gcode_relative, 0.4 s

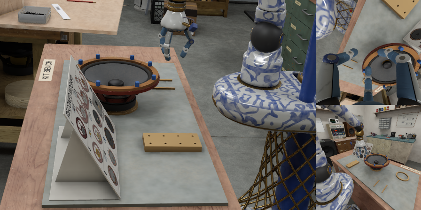R 399 58 238, 1 -1 -100, 100 4 1, 55, tips 0 -37 147, 30 17 147, -30 17 147. Base. Camera 660 1609 796, -13 -89 -43, -99 11 7

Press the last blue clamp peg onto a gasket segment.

G91 G1 X-29.4 Y-0.4 Z23.7 A0.3 B0.0 C0.0 S111.1
M100 (thumb) 0.0 -22.3 -0.2
M100 (index) 19.6 11.4 -0.1
M100 (middle) -19.6 11.2 -0.1
